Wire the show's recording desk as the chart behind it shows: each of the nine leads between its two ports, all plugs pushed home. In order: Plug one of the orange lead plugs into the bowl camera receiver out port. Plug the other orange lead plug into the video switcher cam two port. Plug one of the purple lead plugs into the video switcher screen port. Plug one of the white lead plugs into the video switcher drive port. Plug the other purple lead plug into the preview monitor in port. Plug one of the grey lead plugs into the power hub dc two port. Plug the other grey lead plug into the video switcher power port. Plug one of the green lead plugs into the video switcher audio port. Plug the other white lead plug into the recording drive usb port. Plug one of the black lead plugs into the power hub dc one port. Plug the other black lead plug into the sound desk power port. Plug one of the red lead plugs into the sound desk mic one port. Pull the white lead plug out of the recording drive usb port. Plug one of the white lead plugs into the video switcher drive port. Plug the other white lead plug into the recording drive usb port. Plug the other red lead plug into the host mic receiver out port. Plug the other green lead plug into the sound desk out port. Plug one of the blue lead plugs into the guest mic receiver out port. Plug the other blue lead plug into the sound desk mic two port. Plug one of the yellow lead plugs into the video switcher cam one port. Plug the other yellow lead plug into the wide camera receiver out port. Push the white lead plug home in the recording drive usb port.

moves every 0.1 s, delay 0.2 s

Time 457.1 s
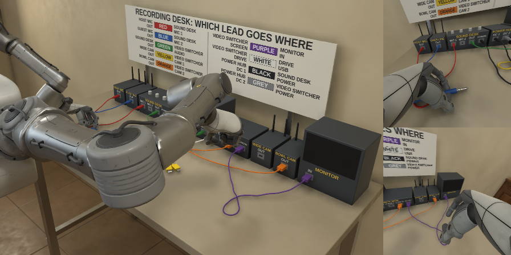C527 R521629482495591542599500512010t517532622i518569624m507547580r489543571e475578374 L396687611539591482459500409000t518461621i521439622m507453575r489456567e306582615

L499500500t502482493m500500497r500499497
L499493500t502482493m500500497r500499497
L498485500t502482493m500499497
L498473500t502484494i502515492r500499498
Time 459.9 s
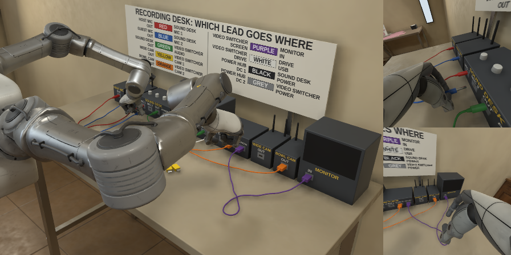C527 R521629482495591542599500512010t517532622i518569624m507547580r489543571e475579373 L443678632527593525582492443000t518460622i519439623m507451568r489454560e375590606

Li501508496
Lm500500501
hold
hold
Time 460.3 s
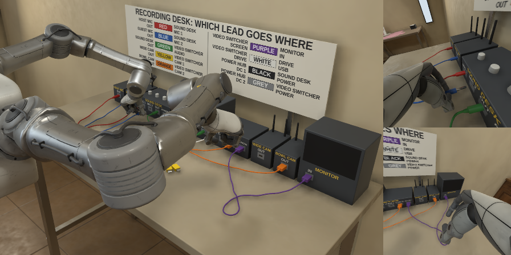C527 R521629482495591542599500512010t517532622i518569624m507547580r489543571e475579373 L443678632528593526581491443000t518461622i519438623m507451567r489454560e375591606

hold
hold
L498498500
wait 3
L499499501501501499500
L499499502502503498500
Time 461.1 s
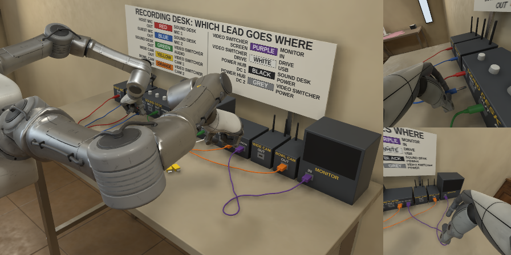C527 R521629482495591542599500512010t517532622i518569624m507547580r489543571e475579373 L443678632528593526581491443000t518461622i519438623m507451568r489454560e375590606

L500499502502504498500
L500499503502504498500
L500498503502504498500
L500498503503504498500
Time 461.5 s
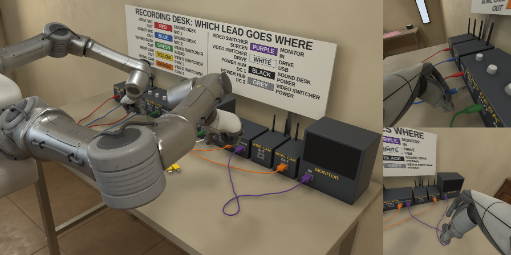C527 R521629482495591542599500512010t517532622i518569624m507547580r489543571e475579373 L444678633531591527578491439000t518461622i519438623m507451568r489454560e373590607

L501499504502503498500
L503499504501502499500
L503499504
L502499503
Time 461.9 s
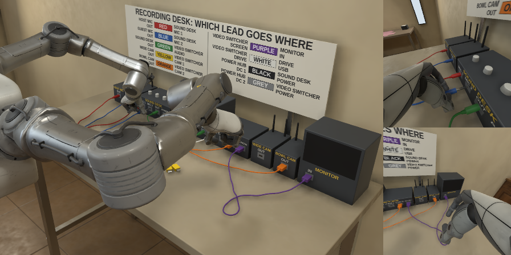C527 R521629482495591542599500512010t517532622i518569624m507547580r489543571e475579373 L445677635534590527575491435000t518461622i519438623m507451568r489454560e373589607

L500499502
hold
hold
L502499504
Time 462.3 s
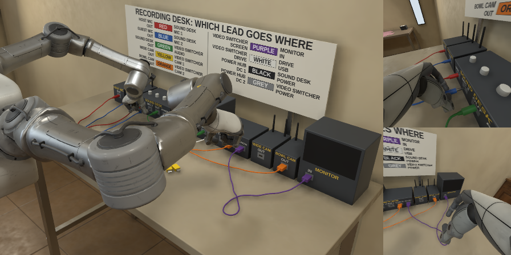C527 R521629482495591542599500512010t517532622i518569624m507547580r489543571e475579373 L446677636534590527575491435000t518461622i519438623m507451568r489454560e373590607

L505499507
L507500508
L506499509t501491497i502510495
L505499508t501488496i502512494
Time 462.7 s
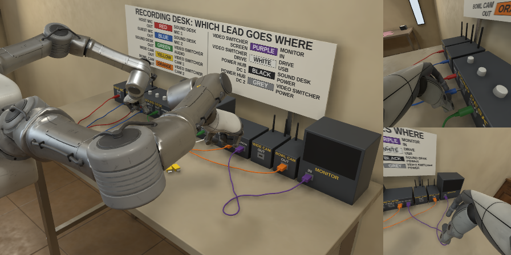C527 R521629482495591542599500512010t517532622i518569624m507547580r489543571e475579373 L448677638534590527575491435000t518461622i519438623m507451568r489454560e375591606

L504499506t501486495i503513493
L504499505t501484494i503515492
L504499505t501482493i503517491
L504499506t502480491i503519489
